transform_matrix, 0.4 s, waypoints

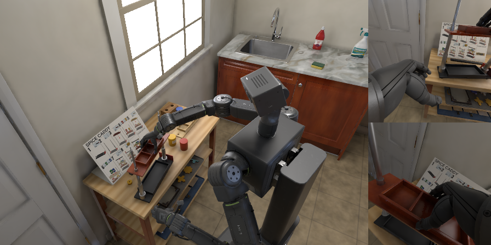R 575 200 267, -12 27 -96, 90 44 2, 66, tips 13 0 104, 18 78 106, 3 78 106, -11 77 102, -23 79 90. L 309 332 153, 45 -54 -71, -77 -64 0, 59, tips 12 -5 105, 18 -77 106, 3 -77 105, -10 -77 102, -22 -75 92. Base. Camera -238 673 1217, 57 -51 -64, -70 -72 -4
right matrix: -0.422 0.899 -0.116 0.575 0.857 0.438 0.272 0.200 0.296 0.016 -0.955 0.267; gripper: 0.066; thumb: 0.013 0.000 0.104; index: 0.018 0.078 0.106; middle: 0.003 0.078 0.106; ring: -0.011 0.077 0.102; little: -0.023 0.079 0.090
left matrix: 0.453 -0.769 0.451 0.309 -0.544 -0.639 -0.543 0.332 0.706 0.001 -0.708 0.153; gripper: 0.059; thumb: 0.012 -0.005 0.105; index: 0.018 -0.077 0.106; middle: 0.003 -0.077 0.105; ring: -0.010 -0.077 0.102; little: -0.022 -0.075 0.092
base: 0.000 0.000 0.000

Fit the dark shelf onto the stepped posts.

right matrix: -0.422 0.899 -0.115 0.575 0.857 0.437 0.273 0.200 0.296 0.017 -0.955 0.196; gripper: 0.051; thumb: 0.014 0.052 0.091; index: 0.017 0.049 0.103; middle: 0.004 0.064 0.104; ring: -0.010 0.068 0.102; little: -0.024 0.075 0.092
left matrix: 0.454 -0.769 0.451 0.309 -0.545 -0.639 -0.543 0.332 0.705 0.001 -0.709 0.153; index: 0.018 -0.076 0.105; middle: 0.003 -0.076 0.105; little: -0.023 -0.078 0.091
